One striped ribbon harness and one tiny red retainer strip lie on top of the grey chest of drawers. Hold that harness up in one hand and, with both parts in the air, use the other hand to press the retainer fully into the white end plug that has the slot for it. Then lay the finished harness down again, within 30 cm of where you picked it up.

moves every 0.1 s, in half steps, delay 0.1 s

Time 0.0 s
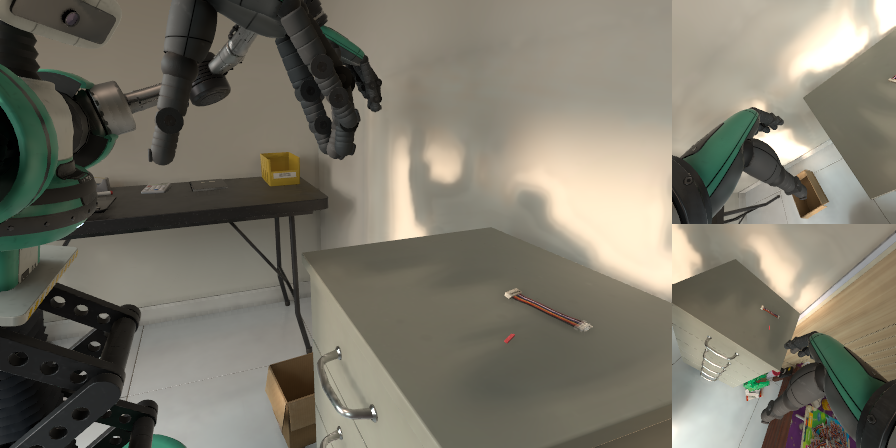C518 R485507322501600500595499531096t515488623i521606624m504606625r487607622l472604602e412517278 L505503440500600501405500468096t515512623i521394624m504394625r487393622l472396602e427489488

hold
Rm500498500
Ri498500500m500481499r500489501l500498501
Ri496500500m500456485r500458494l502476507
Ri495500500m502444462r502436467l506446496
Rm502458456r503448447l507438468
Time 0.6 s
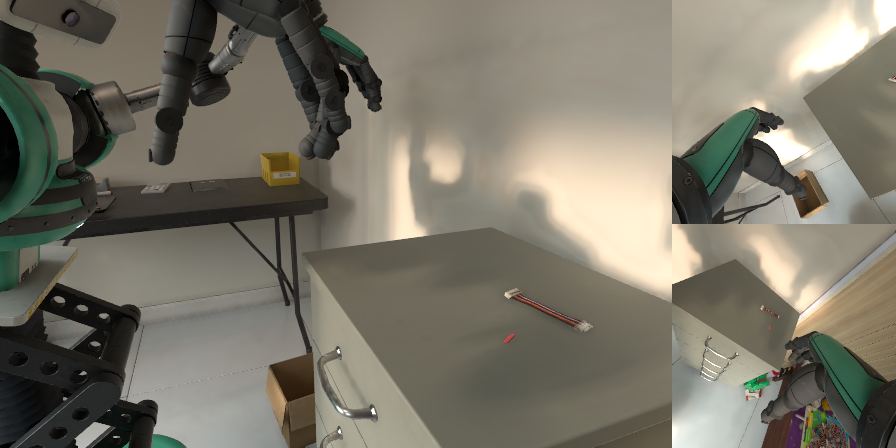C518 R485507322501600500595499531081t515488623i518606624m504562610r488564615l474578609e412517278 L506503440500600501405500468096t515512623i521394624m504394625r487393622l472396602e427489488

Ri498500500m502481468r502475456l504461454
Rl502488462
Rm500499493
Rm500500495r500501495l501500494
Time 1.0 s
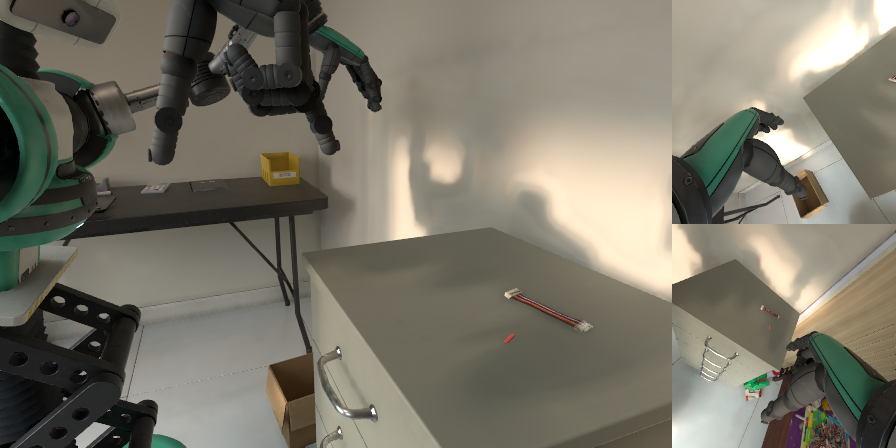C518 R485507322501600500595499531071t515488623i516605624m506543578r490539571l479539562e412517278 L506503440500600501405500468096t515512623i521394624m504394625r487393622l472396602e427489488

Rr500500498l500500498
Rr500500498l500500499 Li501500500r500511501l500502501
Rr500500498 Li502500500m501500500r500542494l502524507
Rr500500498 Lm502500500r502564467l506554496
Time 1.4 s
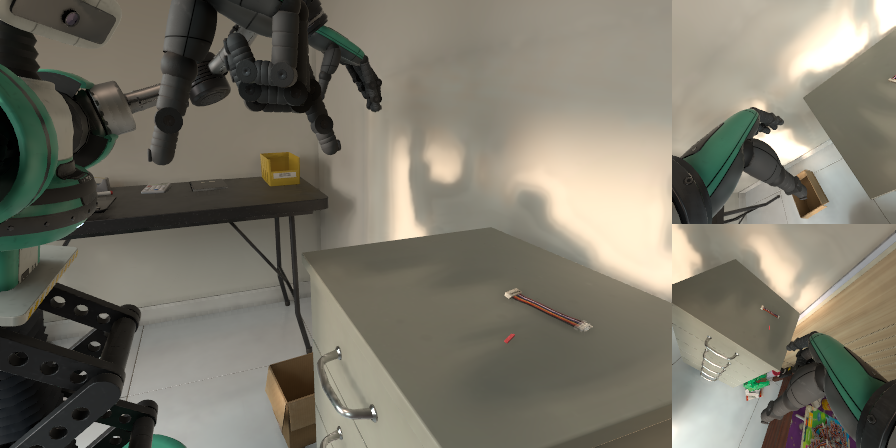C518 R485507322501600500595499531072t515488623i516605624m506544574r490539568l479539560e412517278 L506503440500600501405500468096t515512623i522395624m504394625r487408622l472402605e427489488

Rr500501499 Li502500500r503552448l507562468
Rr500501499 Lr502524453l504539454
hold
Lr500500493l500499484
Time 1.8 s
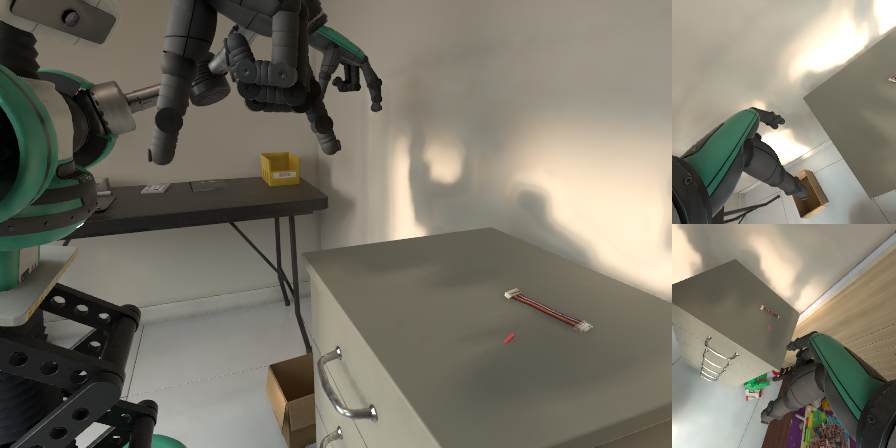C518 R485507322501600500595499531072t515488623i516605624m506544574r490540566l479539560e412517278 L505503440500600501405500468096t515512623i524395624m506394625r490460569l478461566e427489488

Lr500500498l501500495
R500506500e509512502 L500508500r500500498l501501497e507520498
R502522501e522540507 L502524501l501500498e521556496
R504542501499500502500e536568513 L506546502499500502500e533590493
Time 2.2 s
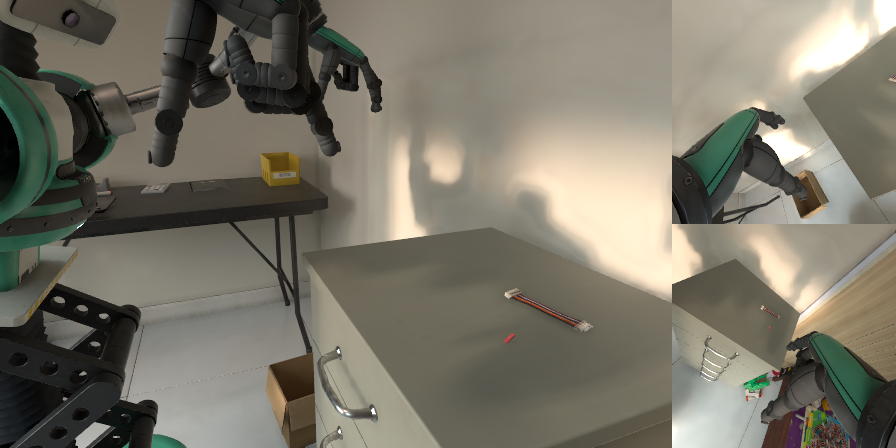C518 R485509322501600500595499531072t515488623i516605624m506544574r490540566l479539560e414520278 L505505440500600501405500468096t515512623i524395624m506394625r490460566l479461560e428493487

R506556502e539584515 L508560503e537606491
R506556502500500503500e536584516 L506560502500500503500e536604490
R502552501e534580514 L500552500e533594490
R497548500500500500500e536578516 L496546499e531590489
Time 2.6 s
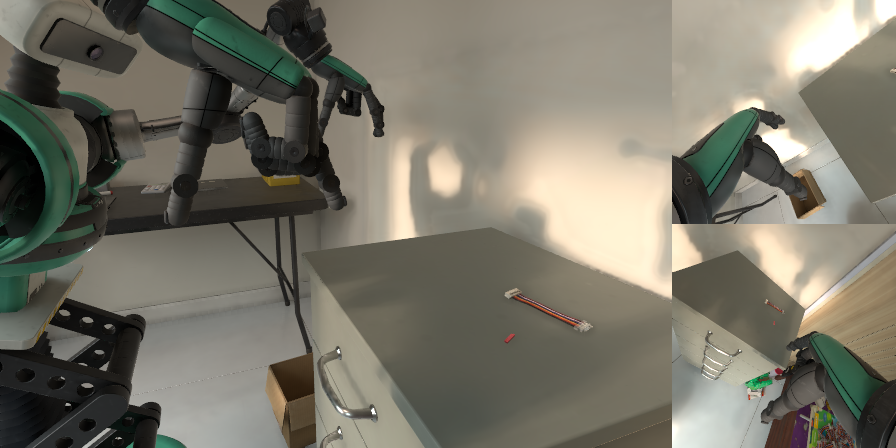C518 R487521322499600500595501531072t515488623i516605624m506544574r490540566l479539560e421537281 L507518441498600500405498468096t515512623i524395624m506394625r490460566l479461560e435514486

R496542499e539574515 L496538499501500498500e531584486
R496530499e542564515 L496528499e529568489
R496514499501500498500e541546512 L494512498501500498500e519536495
R496500499e527522508 L494496498e507508501
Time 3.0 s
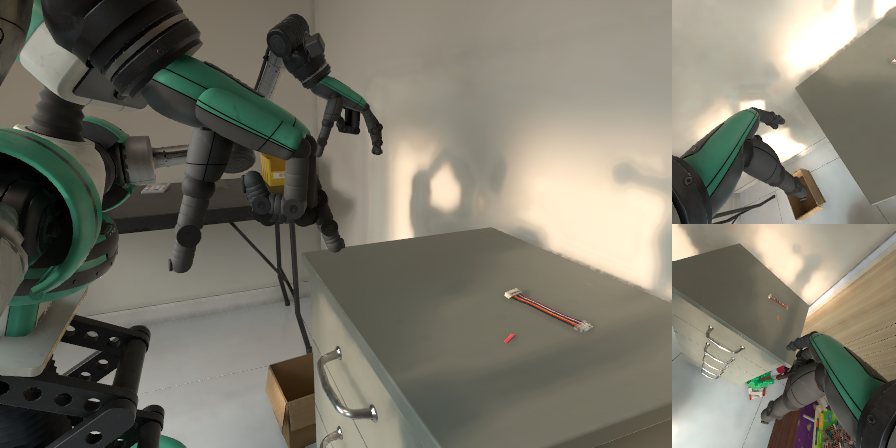C518 R486528322500600500595500531072t515488623i516605624m506544574r490540566l479539560e429550284 L506524441499600500405499468096t515512623i524395624m506394625r490460566l479461560e441528484

Re510504503
hold
hold
hold
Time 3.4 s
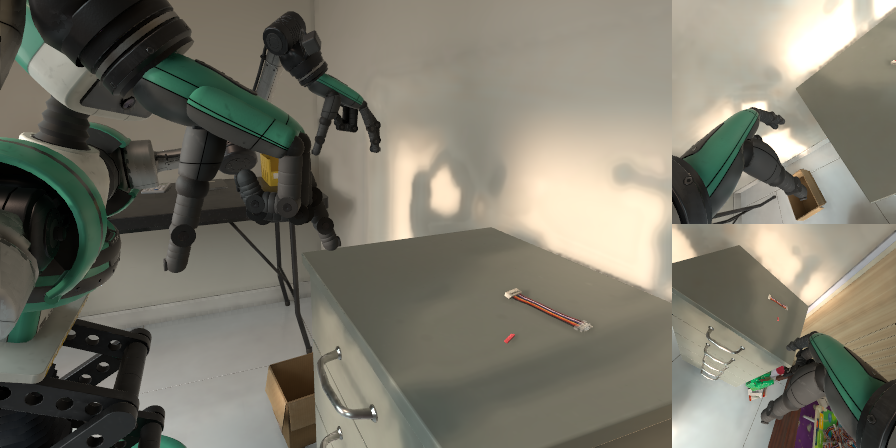C518 R485527322501600500595499531072t515488623i516605624m506544574r490540566l479539560e430551285 L505523440499600501405500468096t515512623i524395624m506394625r490460566l479461560e441527484

R520508513500498500500t500503501i500498501
R542514528500496500500t500508501i499492501
R566520542500494500500t500511501i499489501
R583526550500492500500t500511501i500488501
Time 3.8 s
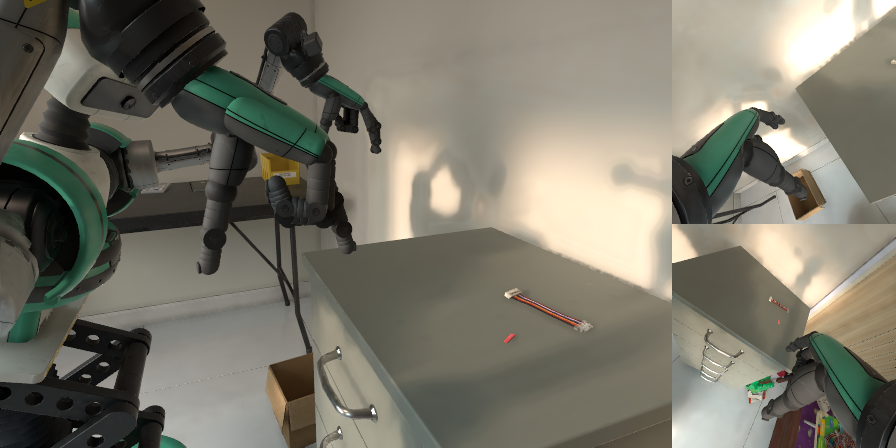C518 R493529327500600500594499533060t515495624i515597625m506544574r490540566l479539560e431548284 L505523440499600501405500468096t515512623i524395624m506394625r490460566l479461560e441527484

R592530555500492500500t500510498i500487492
R594530556500492500500t500511492i500487487
R592532557501492498500t500512485i501488483
R591534556501494498500t500510484i501491489
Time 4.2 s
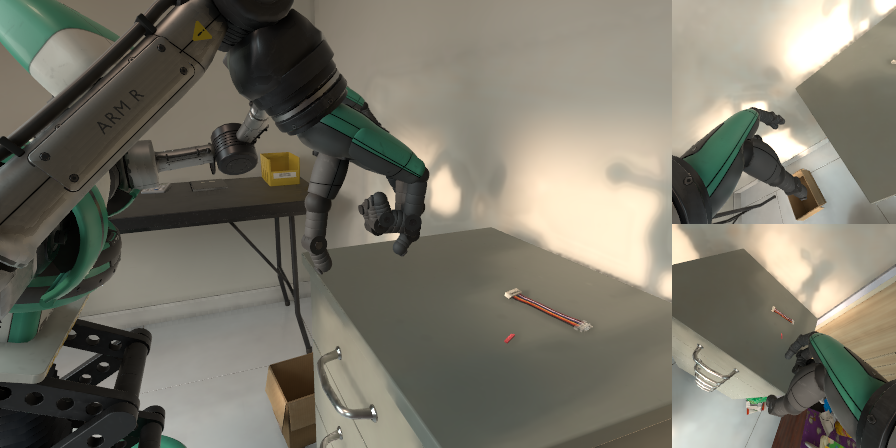C518 R511535338499600499592501539037t515510617i515580613m506544574r490540566l479539560e436535284 L506523440499600501405500468096t515512623i524395624m506394625r490460566l479461560e441527484

R591538556502494497500t501509489i502490495
R592538555501492496500t501511495i500495499
R589542555501492496500t500505498i500497499m500500499r500500499l500500499
R588544554501494498500i500498500m501500500r500499500l501500500e551434545
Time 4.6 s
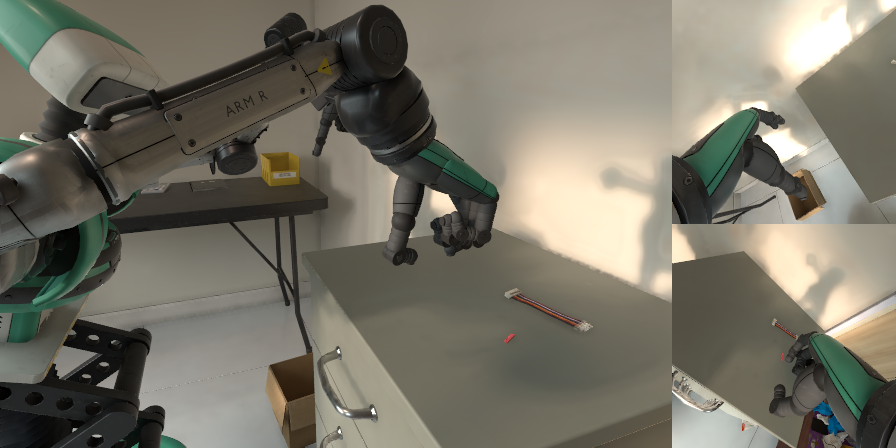C518 R529543349499600499590501544021t516522607i517572608m506544574r490540566l479539560e443517290 L506523440499600501405500468096t515512623i524395624m506394625r490460566l479461560e441527484

R588546554501494498500t500501500r500500501e559448554
R588548554502492497500t501502500m500500501r500500501
R588550554502492497500t501503500i500499500
R584548551501494498500t501504499i501495498m500500499r500500499l500500499
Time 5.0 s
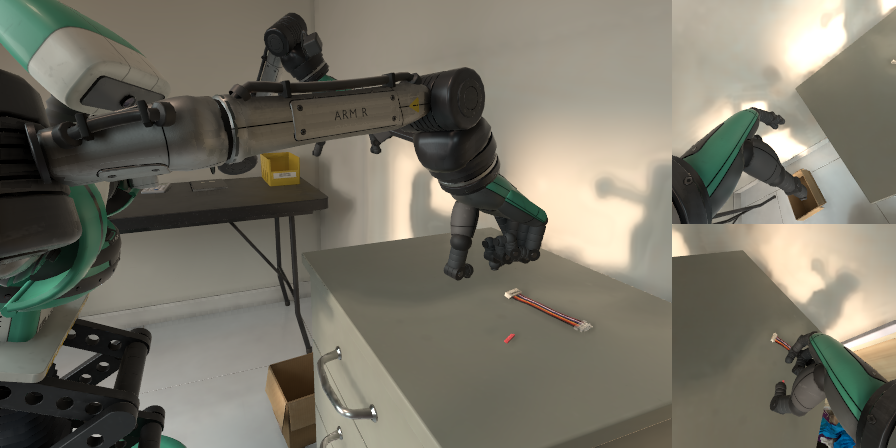C518 R547553360499600499587502549019t517523606i517570608m506544574r490540566l479539560e456508302 L506523440499600501405500468096t515512623i524395624m506394625r490460566l479461560e441527484

R572540544501494498500t500501500i500499500m500500499l499500500
R554530535i500501500m500499500
R529516518m500500501
Rl501500500
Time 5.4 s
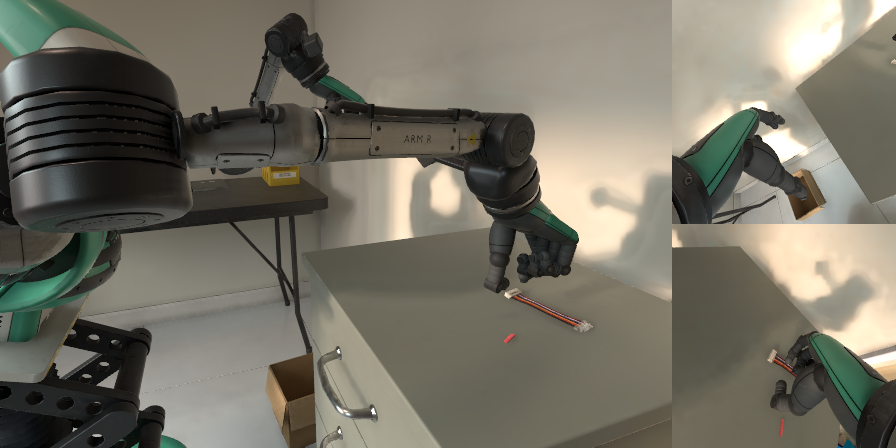C518 R558559367498600499586502551017t517524606i517569607m506543574r490540566l478539560e465508313 L506523440499600501405499468096t515512623i524395624m506394625r490460566l479461560e441527484

R500498500l501500500
hold
hold
hold
R500500500
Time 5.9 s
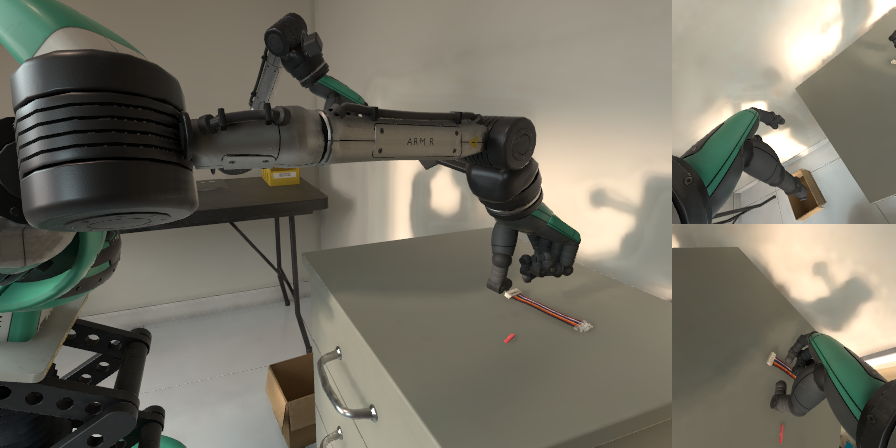C518 R558559367499600500586501551017t517524606i517570607m506544575r490540566l479539560e465508313 L506523440499600501405499468096t515512623i524395624m506394625r490460566l479461560e441527484

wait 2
R511504499
R524512496
R535522494500500497500
R539530493
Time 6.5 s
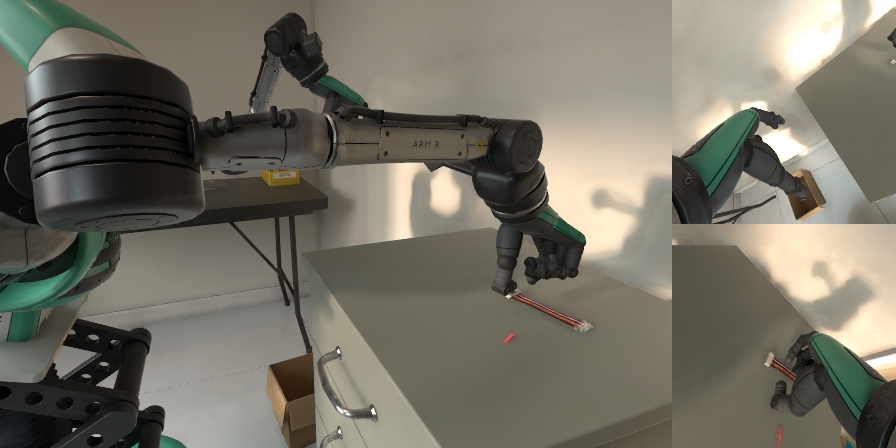C518 R561561366499600500586501551017t517524606i517570607m506544575r490540566l479539560e467510316 L505523440499600501405500468096t515512623i524395624m506394625r490460566l479461560e441527484

R528528494
R511522496
R501514498
R500510500
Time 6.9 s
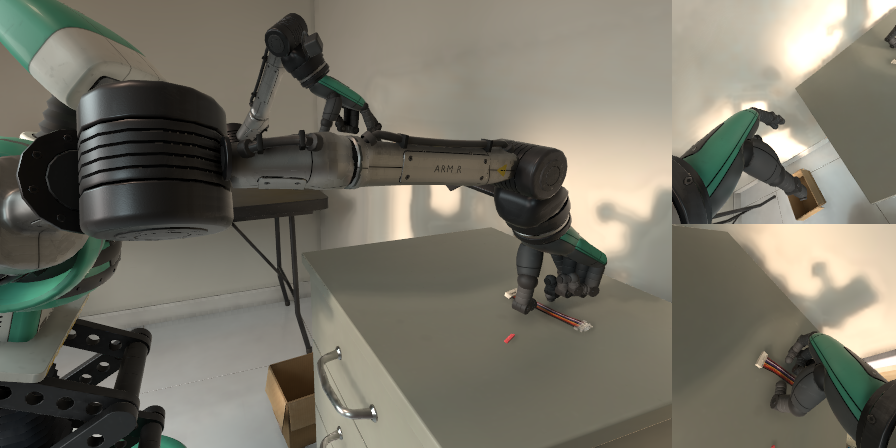C518 R566566365500600500586500551017t517524606i517570607m506544575r490540566l479539560e470512318 L506523440499600501405499468096t515512623i524395624m506394625r490460566l479461560e441527484

hold
hold
R497502500i500500501
hold
hold
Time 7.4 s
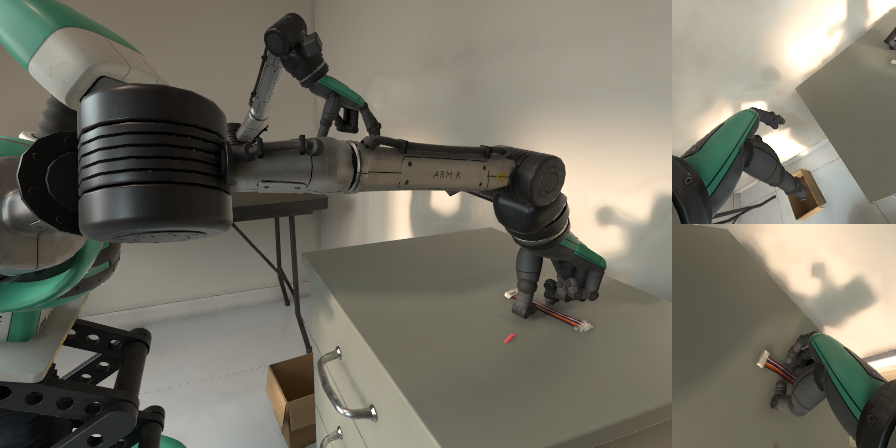C518 R566567365501600500586499551017t517524606i517569607m506544575r490540566l479539560e469512318 L506523440499600501405499468096t515512623i524395624m506394625r490460566l479461560e441527484

Rt501505500i500496501
hold
Ri501495500
Rt500502500i500495500
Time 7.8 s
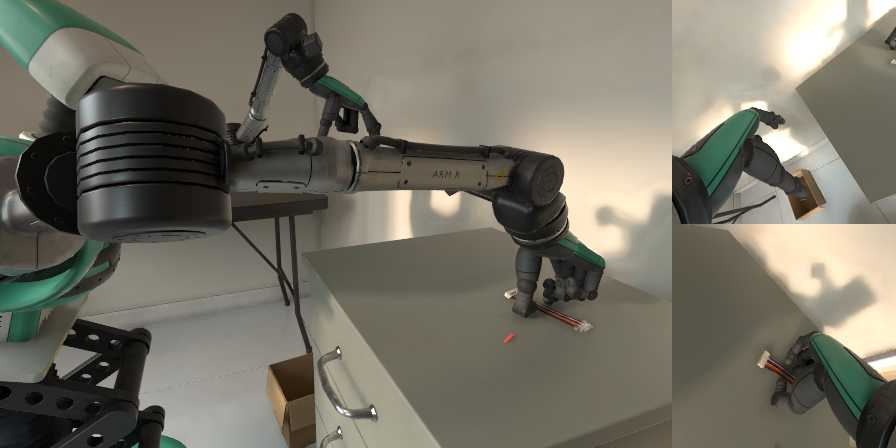C518 R566567366501600500586499551011t517528606i517566607m506544575r490540566l479539560e469512318 L506523440499600501405499468096t515512623i524395624m506394625r490460566l479461560e441527484

Rt500501500i501495500
Rt500502500i500496501
Rt500503500i500496501
Rt500503500i500496501
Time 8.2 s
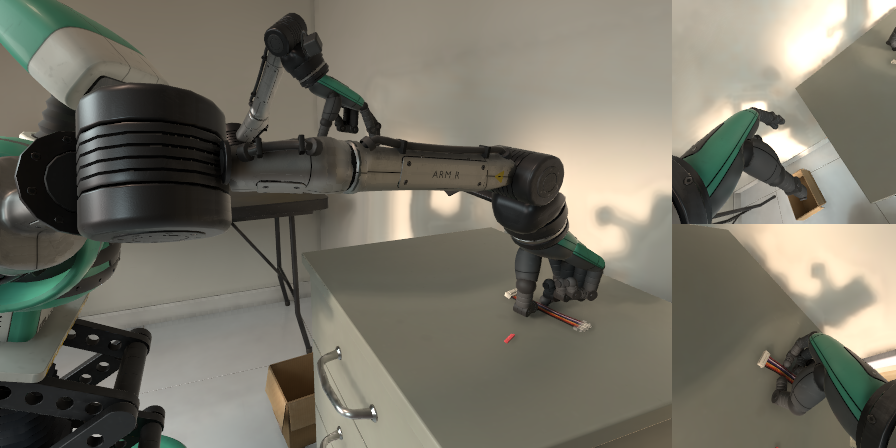C518 R566567366501600500586499551006t517531606i518561608m506544575r490540566l479539560e469512318 L505523440499600501405499468096t515512623i524395624m506394625r490460566l479461560e441527484

Rt500504500i501495500
Rt500501500i500499500
Rt500502498i500497498m500500499
Rt500503498m500500497r500500498l500500498
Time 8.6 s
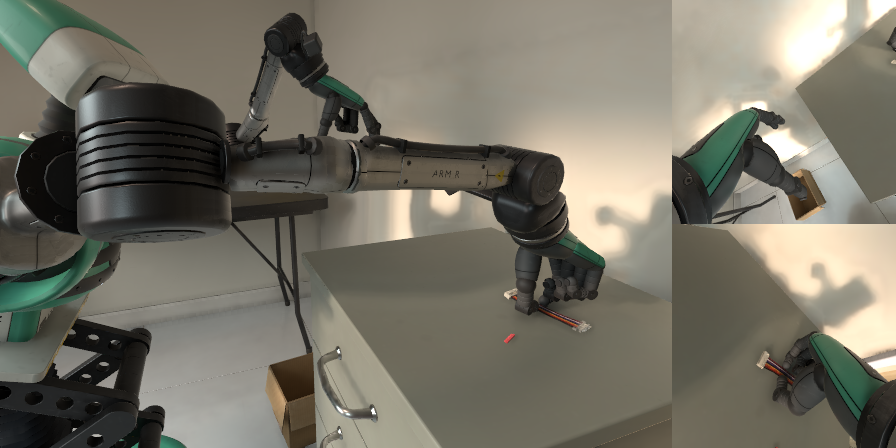C518 R566567366501600500586499551004t517532607i518559608m507544574r490540566l479539560e469512318 L505523440499600501405499468096t515512623i524395624m506394625r490460566l479461560e441527484

Rt501504498i501495498r500500497
Rm500500497l501500497
Rm500500497r500501497l501501498
hold
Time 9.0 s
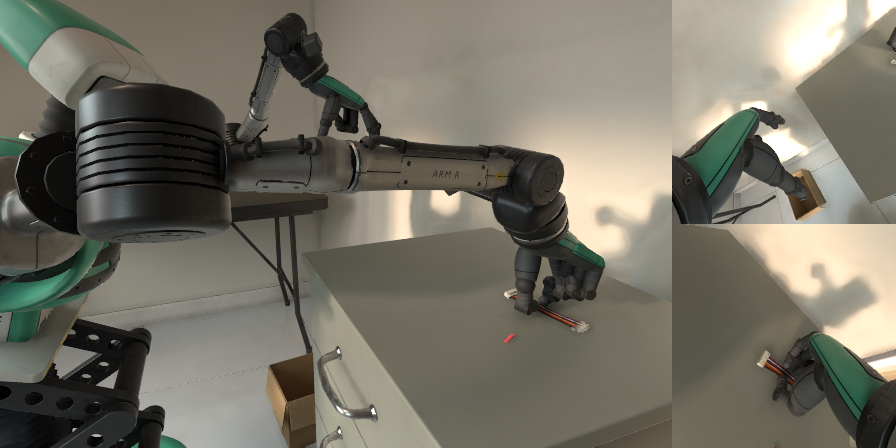C518 R566567366501600500586499551004t518532607i518559608m507544571r490540563l479539557e469512318 L505523440499600501405499468096t515512623i524395624m506394625r490460566l479461560e441527484

hold
R500494500
R498484499500502500500t500504498m500500499l500500499
R492472501500512500500
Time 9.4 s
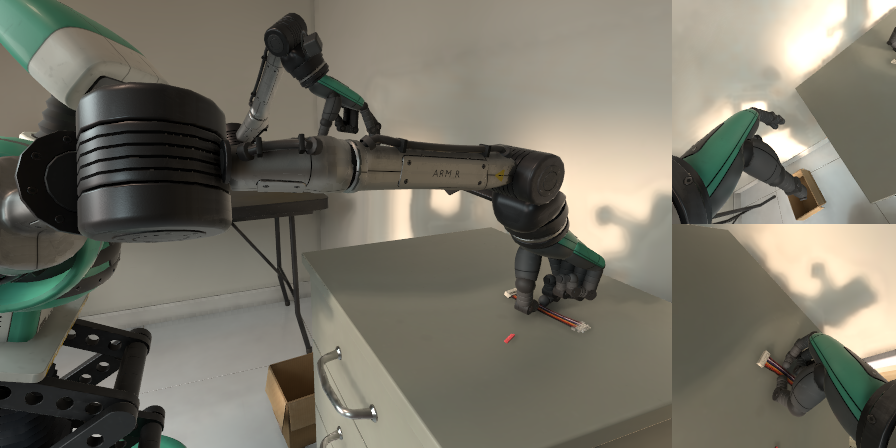C518 R566566365501600500586500551004t518532607i518559608m507544569r490541561l479540556e469512318 L506523440499600501405499468096t515512623i524395624m506394625r490460566l479461560e441527484

R482466504500524500500
R468472508500542500500t500505497i501494497m500500498r500501498l500500499
R457482509499556502500t500506497i501493496l500501498
R453490511499564502500
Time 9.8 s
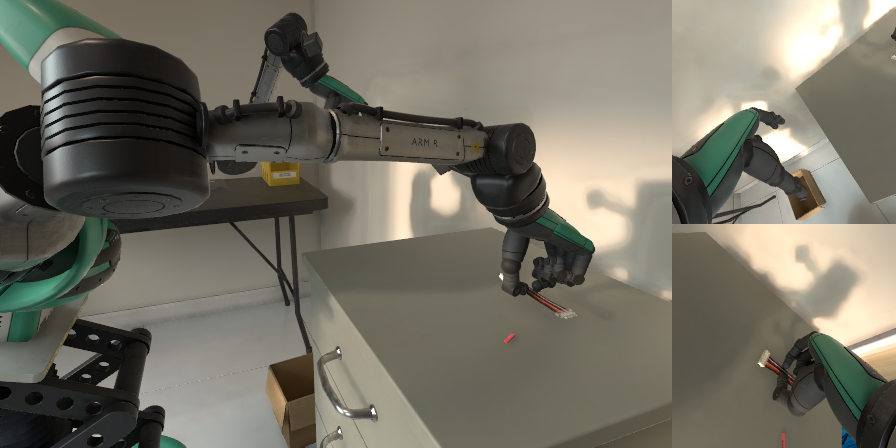C518 R561561366500600500596500526004t518533606i518559608m507544567r490542560l479540554e465503316 L506523440499600501405499468096t515512623i524395624m506394625r490460566l479461560e441527484

R451492510499568502500t500507497i502491496m500501498r500501498l500501498e479448517
R451496510497568500500e489466517
R451496510497568500500t500508496i502491495m500500497r500501498l500501498e498482516
R451496510499568502500e509500515
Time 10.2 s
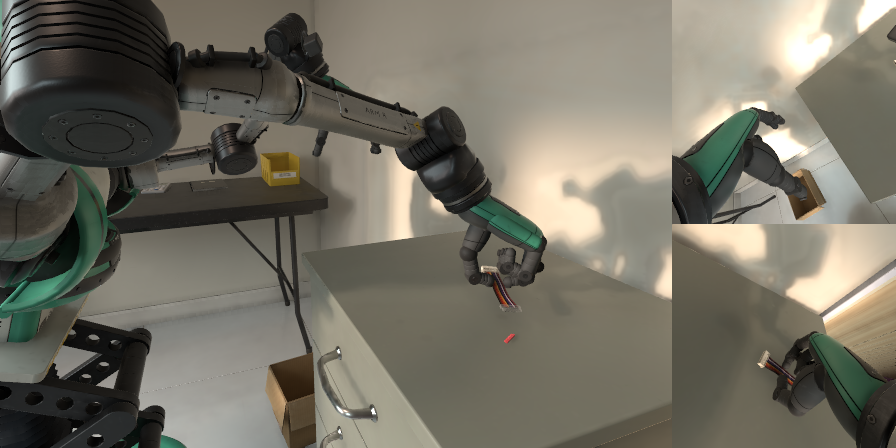C518 R551560368501600500598499480004t518533607i519559609m507545565r490543558l478541552e462496319 L506523440499600501405499468096t515512623i524395624m506394625r490460566l479461560e441527484

R451498510499570502500e515506520
R451500510499570502500m500501499r499500498e520510523
R450500512498568503500e522510527
R449502510498568503500e524512531
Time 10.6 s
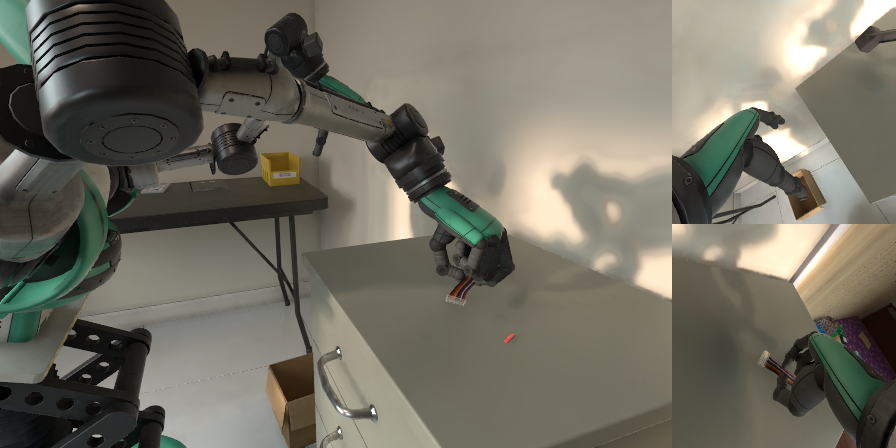C518 R541559370501600500578499437004t518533607i519559609m507545563r490543556l478542551e465497323 L506523440499600501405499468096t515512623i524395624m506394625r490460566l479461560e441527484

R449504510498568503500
R454510510498564503500
R460516509499556502500
R472522506500536503500
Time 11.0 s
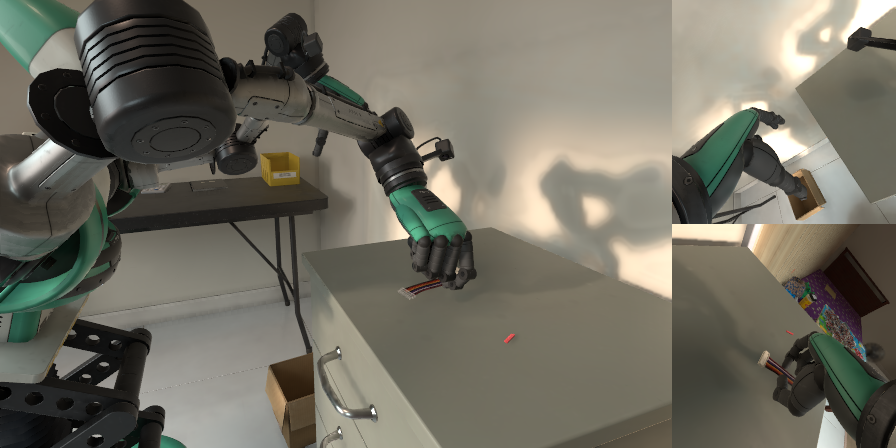C518 R532561371501600499543499410004t518533607i519559609m507545563r489543556l478542551e468498330 L506523440499600501405499468096t515512623i524395624m506394625r490460566l479461560e441527484

R488526503
R497522500
R499518502
R499508502
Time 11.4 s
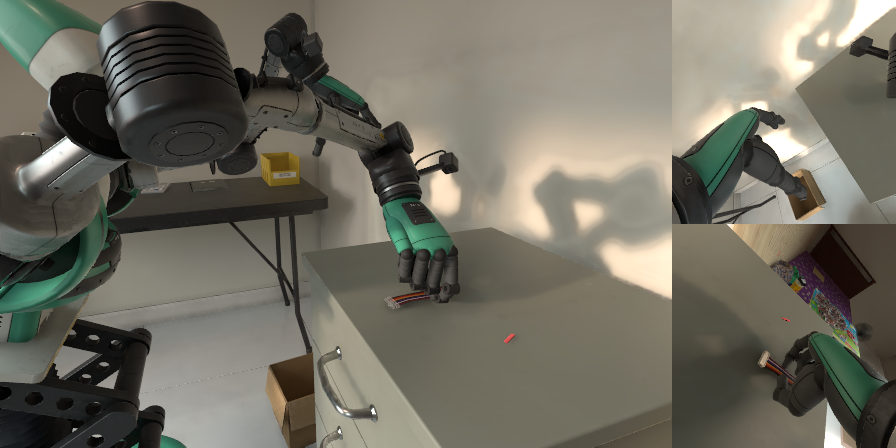C518 R531566372500600499537499407004t518533607i519559609m507545563r489543556l478542551e469499331 L506523440499600501405499468096t515512623i524395624m506394625r490460566l479461560e441527484

hold
hold
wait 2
Rt500504498i500495497
Rt501500500i500499500
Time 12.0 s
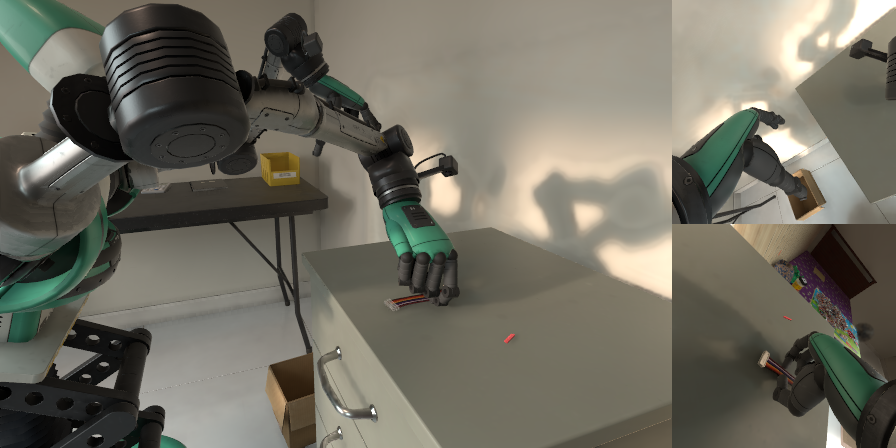C518 R531566372500600499537499407004t518533607i519559609m507545563r489543556l478542551e469499331 L506523440499600501405499468096t515512623i524395624m506394625r490460566l479461560e441527484

Rt500499500i500501500
Rt500498500i500502500
Rt500497501i500503500
Rt500495501i500506500m500499502r500499502l500499501
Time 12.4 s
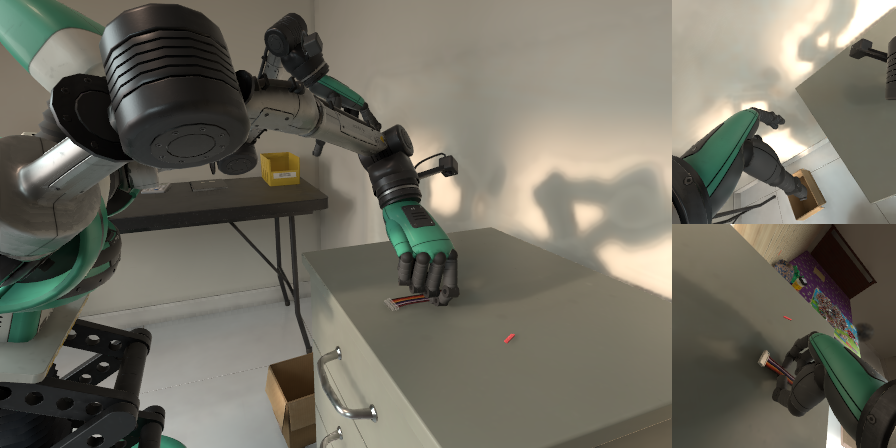C518 R531566372500600499537499407006t518531607i518560609m507545563r489543556l478542551e469499331 L506523440499600501405499468096t515512623i524395624m506394625r490460566l479461560e441527484

Rt499492500i499509499m500499506r500499504l501498503
Rt499495499l501498506
Rm500500506r500499506l500499504
Rm500500506l500500502
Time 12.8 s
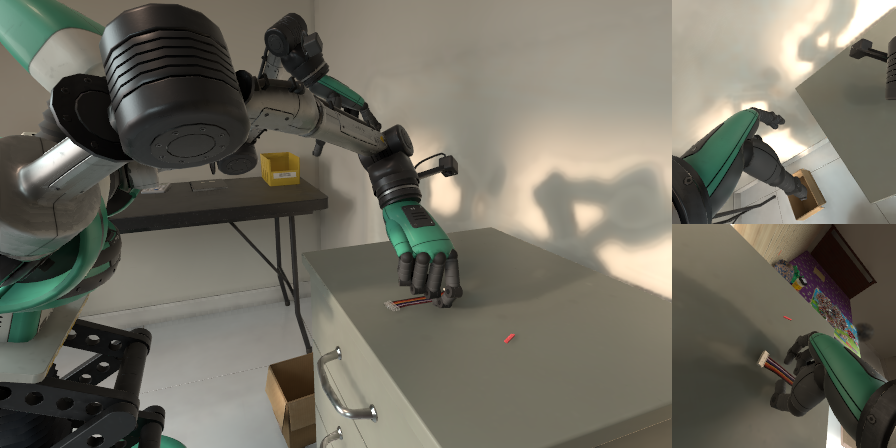C518 R531566372500600499537499407017t517524607i517569608m507544569r490542560l478540555e469499331 L506523440499600501405499468096t515512623i524395624m506394625r490460566l479461560e441527484

Rr500499505l500500502
hold
hold
R500486500l501500501
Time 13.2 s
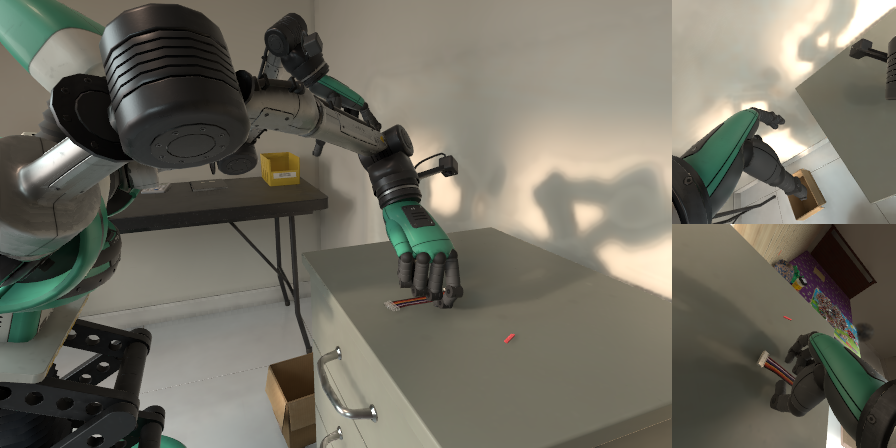C518 R531566372500600499537499407017t517524606i517570608m507544574r490540565l478540558e469499331 L506523440499600501405499468096t515512623i524395624m506394625r490460566l479461560e441527484

R500472500500498500500l501500501
R500458500500484500500
R500456497500468500500l500500501
R502462497501448498500l500499501
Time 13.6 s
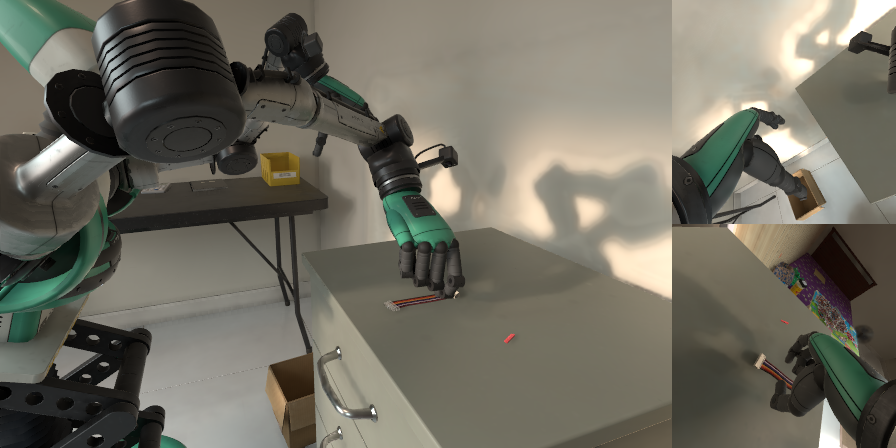C518 R531560372499600499544499410017t517524606i517570608m507544574r490540566l479540559e467497329 L506523440499600501405499468096t515512623i524395624m506394625r490460566l479461560e441527484

R504472495501434498500
R504478495500422500500
R504482495502414501500
R504484495503410500500e464540416
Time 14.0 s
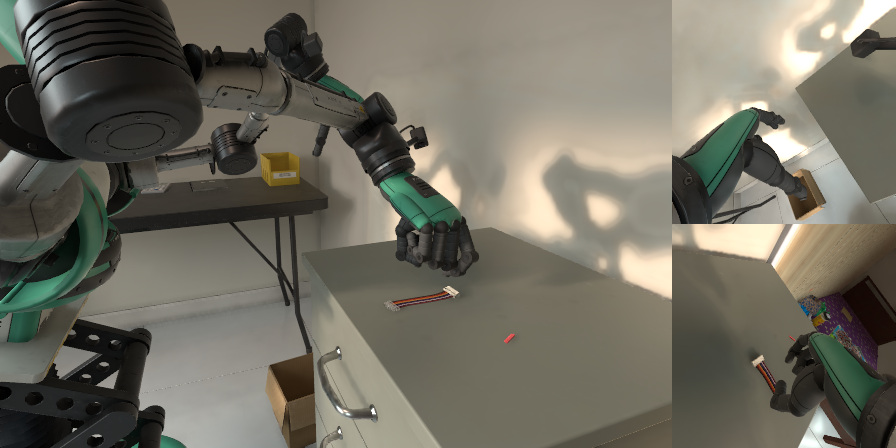C518 R532555371500600499580499440017t517524606i517570608m507544574r490540566l478539559e461498316 L506523440499600501405499468096t515512623i524395624m506394625r490460566l479461560e441527484

R502486494503408500500
R502488494503410500500
R504490495503410500500
R504494495503410500500
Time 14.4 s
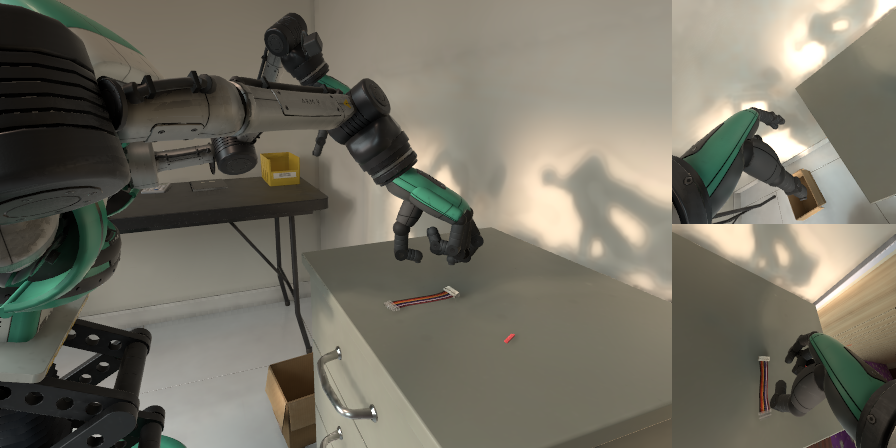C518 R532552371499600499600501500017t517524606i517570608m507544574r490540566l478539559e454507302 L506523440499600501405499468096t515512623i524395624m506394625r490460566l479461560e441527484

R504498495503408500500
R504502495503408500500
R505504494503410500500
R505506494503410500500
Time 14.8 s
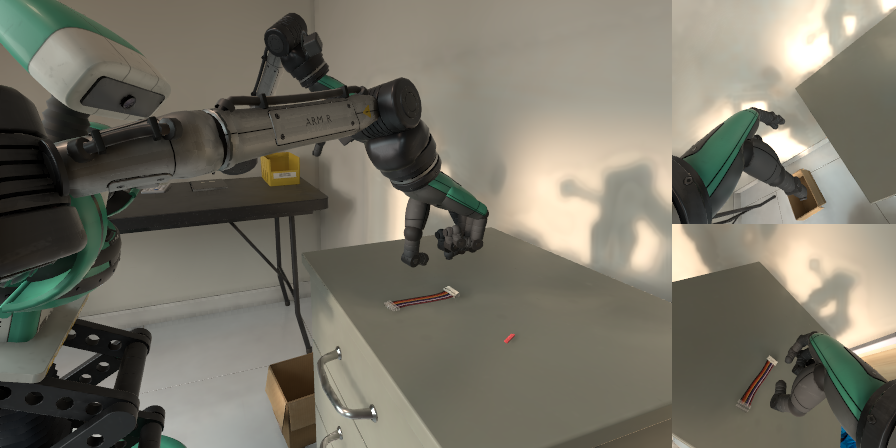C518 R533552370500600499580500560017t517524606i517570608m507544574r490540566l478539559e453513298 L506523440499600501405499468096t515512623i524395624m506394625r490460566l479461560e441527484

R504510495502410501500
R502512497502408501500e541514532
R504514498502408501500e551514545
R504516498503408500500e555508556
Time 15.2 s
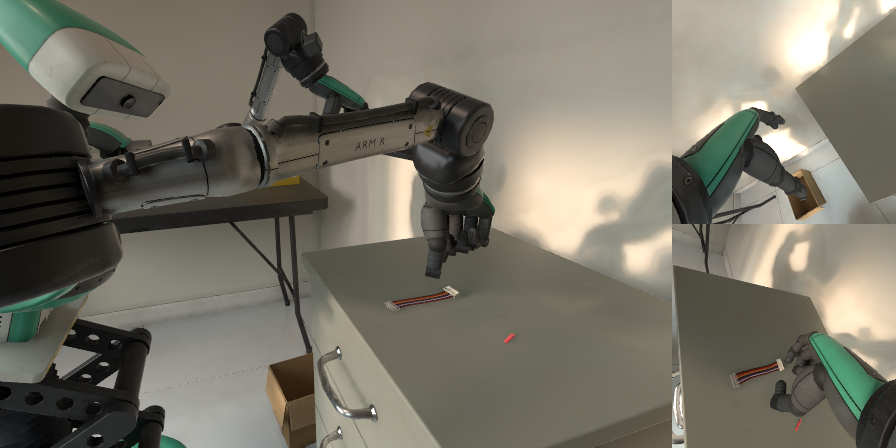C518 R534554369500600499529501596017t517524606i517570608m507544574r490540566l478539559e460515304 L506523440499600501405500468096t515512623i524395624m506394625r490460566l479461560e441527484

R504514498503412500500
R501512498503424500500
R501510498500442500500
R501506498500468500500
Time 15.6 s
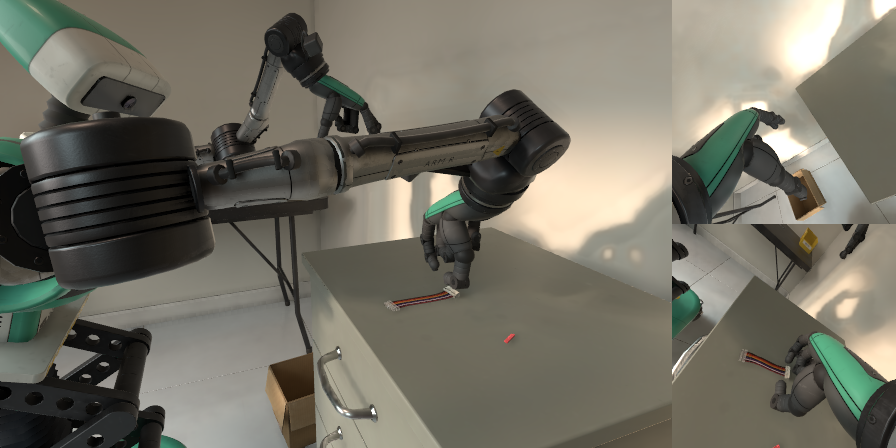C518 R534557368500600500473500596017t517524606i517570608m507544574r490540566l478539559e469516316 L506523440499600501405500468096t515512623i524395624m506394625r490460566l479461560e441527484

R500500500500488500500
R498498499
hold
hold
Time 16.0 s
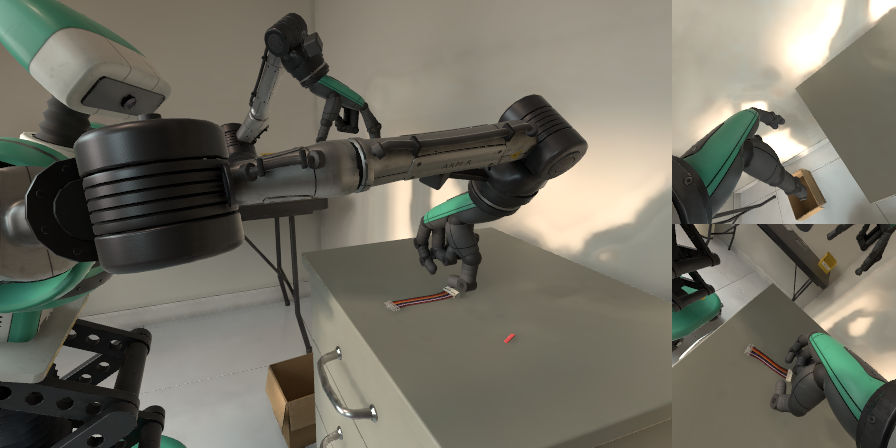C518 R534557368500600500464500593017t517524606i517570608m507544574r490540566l478539559e470516317 L506523440499600501405500468096t515512623i524395624m506394625r490460566l479461560e441527484

R500500500
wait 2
R503508510
R505520519
R511534529
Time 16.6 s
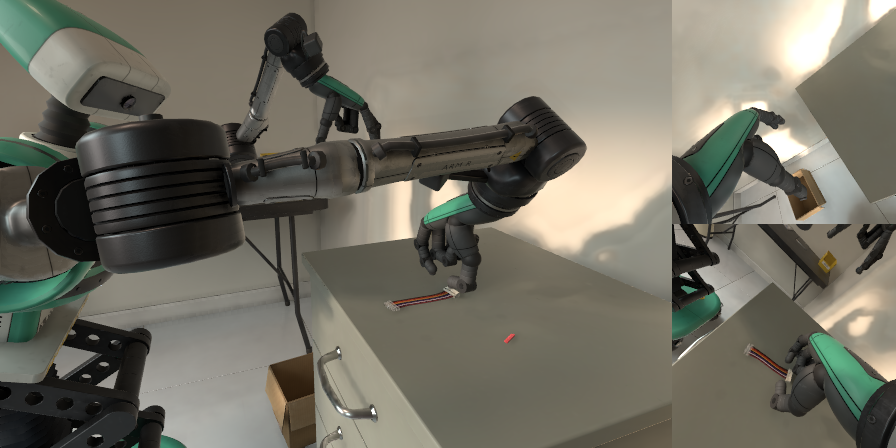C518 R535559370500600500464500593017t517524606i517570608m507544574r490540566l478539559e471517318 L505523440499600501405500468096t515512623i524395624m506394625r490460566l479461560e441527484

R511538531498500499500
R508534522
R503524510
R500516500
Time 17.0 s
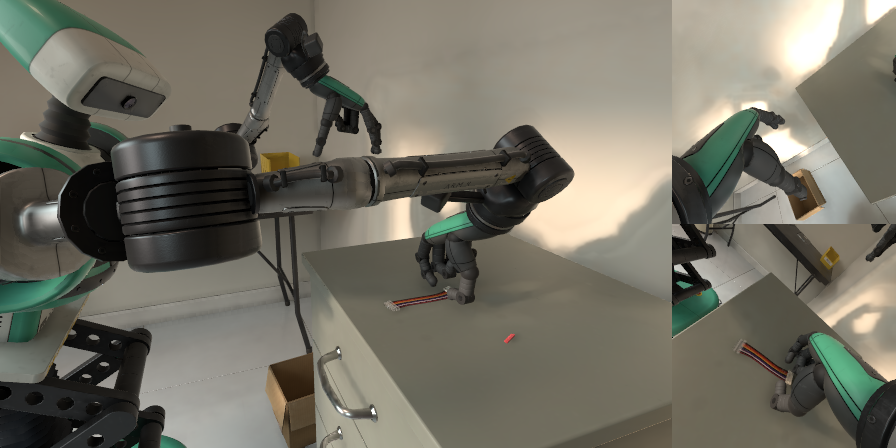C518 R537566375500600499464501593017t517524606i517570608m507544574r490540566l478539559e473519321 L506523440499600501405499468096t515512623i524395624m506394625r490460566l479461560e441527484

R500512500
R500506500
hold
hold
Rt500505500i500496501
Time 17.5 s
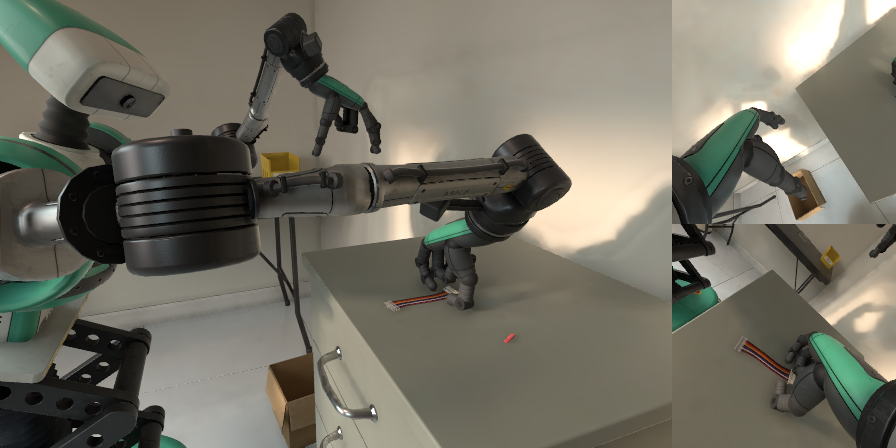C518 R537567375500600500464500593017t517524606i517569607m507544574r490540566l478539559e473519321 L505523440499600501405500468096t515512623i524395624m506394625r490460566l479461560e441527484

hold
Ri500496500
Ri500496500
R500504497i500496500
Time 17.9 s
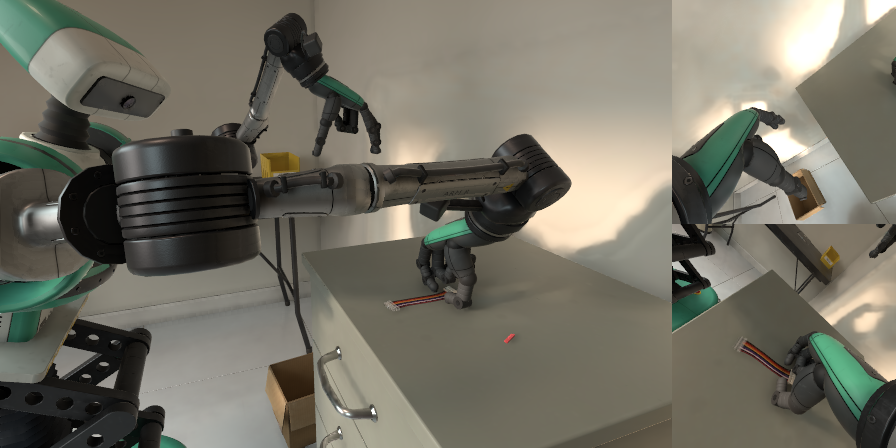C518 R537567375500600500464500593010t517529606i518565607m507544574r490540566l478539559e473519321 L505523440499600501405499468096t515512623i524395624m506394625r490460566l479461560e441527484

Rt500501501i500496501
Rt500502501i500496501
Rt500503501i500496501
Rt501504500i501496501
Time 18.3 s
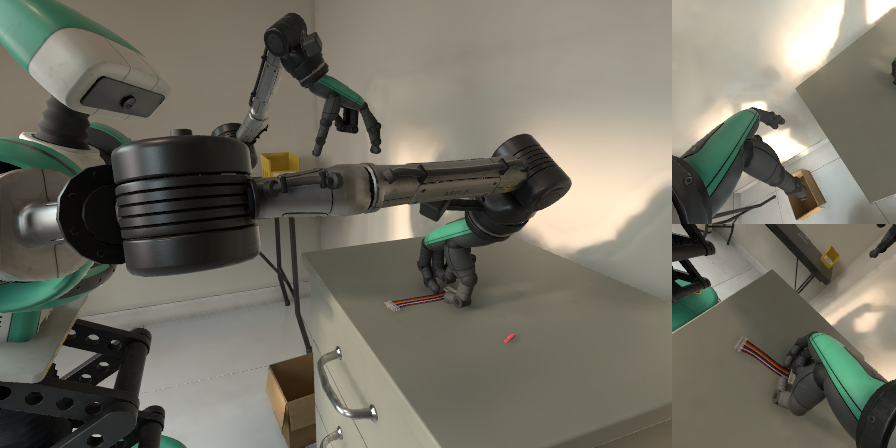C518 R537567375500600500464500593006t517531607i518560607m507544574r490540566l478539559e473519321 L505523440499600501405500468096t515512623i524395624m506394625r490460566l479461560e441527484

Rt501504500i501496501
Rt501501499i500499499
Rt500504497i500496497m500500498r500500498l501501498
Rt501507496i501493496m500500497r500500497
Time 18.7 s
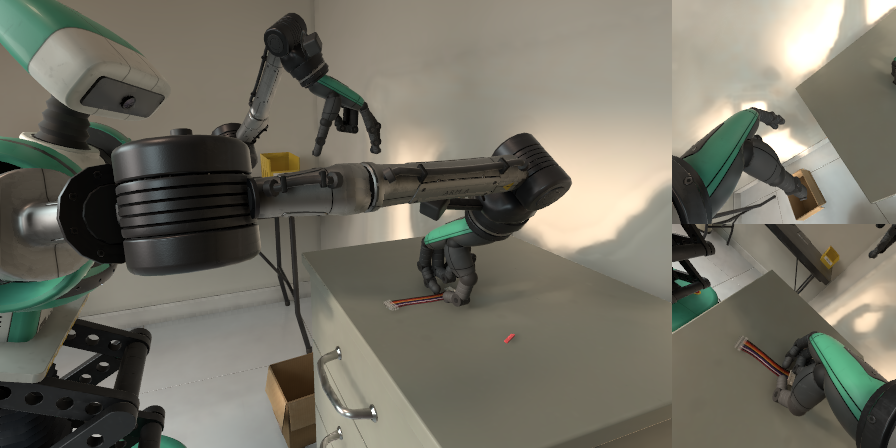C518 R537567375500600500464500593005t518532606i518559607m507544574r490540565l478539559e473519321 L505523440499600501405499468096t515512623i524395624m506394625r490460566l479461560e441527484

Rl501501497
Rm500500497r500500497
Rt500506497m500500497r500500497l501500498
Rm500500497l500500498
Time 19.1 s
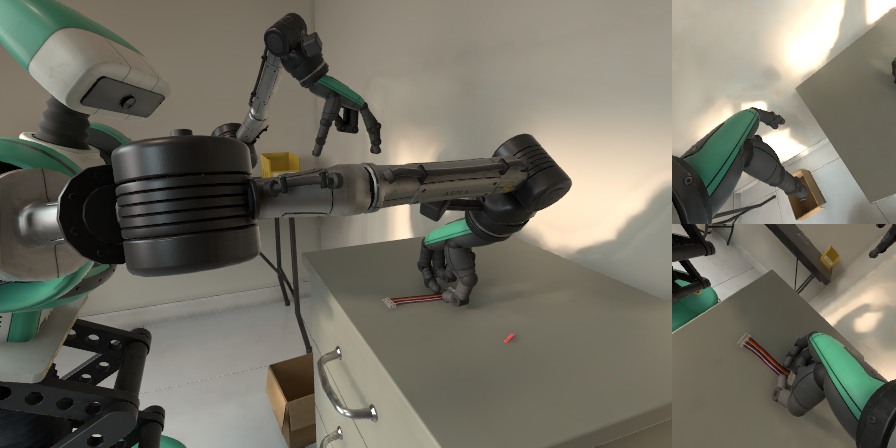C518 R537567375500600500464500593004t518532606i518560607m507544569r490540562l479540556e473519321 L505523440499600501405499468096t515512623i524395624m506394625r490460566l479461560e441527484

Rm500500497r500500497l500500498
hold
R498502499m500500497r500501497l500501498 L498500499498502499500t500497501i500506501m500503500
R500492500 L498500493492510491500t500492501i500511501m500508500e492506519
R500478500m500500497r500501498l500501498 L497498488485520483500t500488501i500514501m500512500e482512542
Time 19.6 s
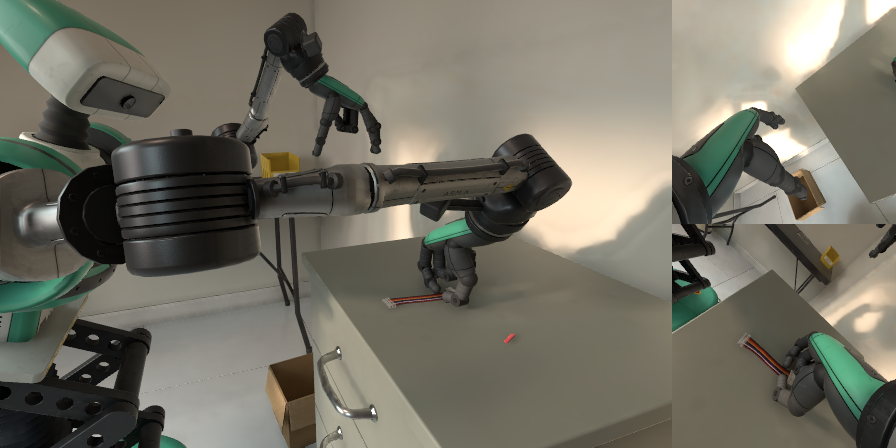C518 R537567375500600500464500593004t518532607i518559608m507544566r490541558l478541553e473519321 L505523440500600500405500469096t515511623i524398625m506395625r490460566l479461560e440528486

R496458502500504500500 L495496481474530475500t500489500i500512500m500512500e472520562
R490446503499510502500 L491498475466538468500t500489500i500511500m500512500e466546565
R483438502499520504500i501492496m500501499r500501499l500501499 L491498473463544466500t500488500i500511500m500512500
R476432501499532507500 L494500472463546463500t500486500i500511500m500512500
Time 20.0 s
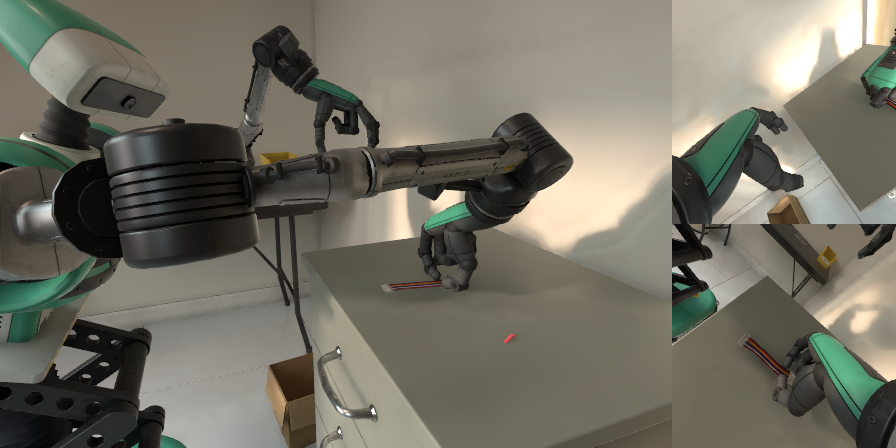C518 R536559375500600499468501595004t518532607i518559608m507544563r490541557l478541552e471515320 L505523435516597480402515489069t515497624i524414626m506411625r490460566l479461560e435536497

R466418501498546509500 L495502471463546463500t500488500i500511500m500512500
R456406501500556510500t499506496r500501499 L495502471462544465500t500489500i500511500m500512500
R448408502500564510500 L497502472462546465500t500490500i500506500m500511500
R446420501500566513500 L497502472463546463500i500504500m500505500
